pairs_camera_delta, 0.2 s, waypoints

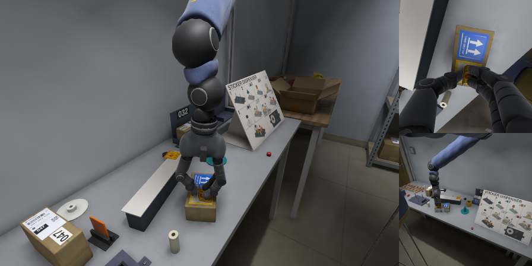R 3 150 533, -4 89 45, 100 3 3, 8, tips 0 -16 176, 15 15 178, -15 14 178. Base. Camera 458, -3 -89 -45

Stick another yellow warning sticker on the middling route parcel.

position x=+0 y=+4 z=+2 rotation rx=-0.2 ry=-1.3 rz=+2.5 grip=+1 thumb thumb_x=+0 thumb_y=+0 thumb_z=+0 index index_x=+0 index_y=+0 index_z=+0 middle middle_x=+0 middle_y=+0 middle_z=+0 | base forward=+0 left=+0 turn_left=+0.0
